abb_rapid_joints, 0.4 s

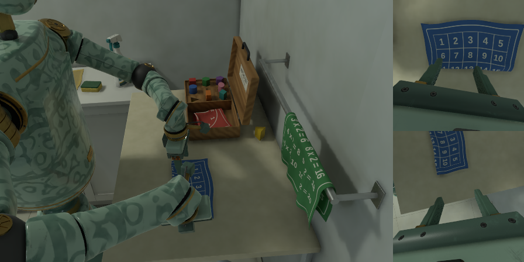R joints 103 69 -118 107 126 -57 -48, 440 -279 159, 12 48 -87, 99 -4 11, 66. L joints 63 7 -75 89 98 -128 106, 429 -5 94, 8 8 -99, -25 -96 -10, 67. Torso joints 400. Base. Camera 437 -788 805, 4 80 -60, 100 -8 -4
T_ROB_R: MoveAbsJ [103.4,68.8,-118.0,107.4,126.3,-57.1,-48.0], vmax, fine, tool0;
T_ROB_R: g_MoveTo 66.1;
T_ROB_L: MoveAbsJ [62.9,6.8,-75.2,89.5,97.9,-127.8,106.0], vmax, fine, tool0;
T_ROB_L: g_MoveTo 66.5;
Set_torso [399.5];
Set_base [0.0,0.0,0.0];

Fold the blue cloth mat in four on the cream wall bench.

T_ROB_R: MoveAbsJ [102.1,67.9,-114.9,97.9,143.6,-67.6,-56.6], vmax, fine, tool0;
T_ROB_R: g_MoveTo 69.2;
T_ROB_L: MoveAbsJ [63.5,3.6,-72.6,82.9,99.8,-123.9,111.6], vmax, fine, tool0;
T_ROB_L: g_MoveTo 69.6;
Set_base [0.0,-0.1,0.0];
